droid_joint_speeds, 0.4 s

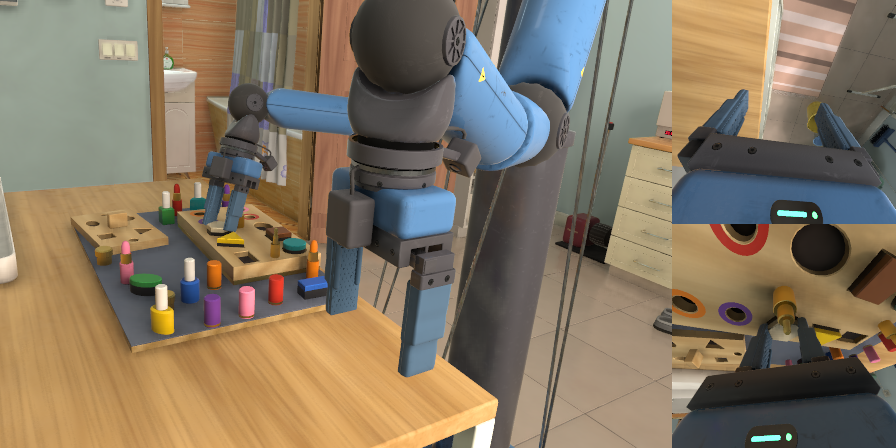R joints 8 -14 110 12 -79 -38, 404 -229 62, 31 18 -93, -49 87 0, 38. L joints 23 21 91 1 -113 -23, 505 385 185, 0 0 -100, 0 100 0, 94. Torso joints 793. Base. Camera 761 705 409, -52 -79 -32, -85 53 7

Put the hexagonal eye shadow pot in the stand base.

[-0.01, 0.01, -0.01, -0.01, -0.01, 0.01, 0.48, 0.00, 0.00, 0.00, 0.00, 0.00, 0.00, 0.00, 0.000, 0.000, 0.000, 0.000]
